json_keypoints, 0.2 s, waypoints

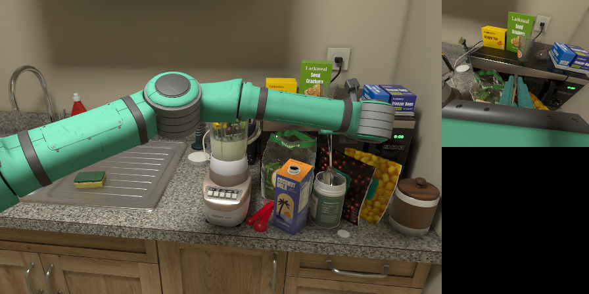R 632 -682 271, 91 9 -41, 10 -99 0, 12. Camera -259 -495 618, 90 12 -43, 13 -99 -1
{"arm": {"points": [522.6, -692.8, 319.6, 630.1, -665.9, 270.8, 633.3, -697.6, 270.9]}}

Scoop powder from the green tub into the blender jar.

{"arm": {"points": [497.9, -694.6, 266.7, 612.3, -674.9, 235.0, 614.0, -694.8, 234.9]}}
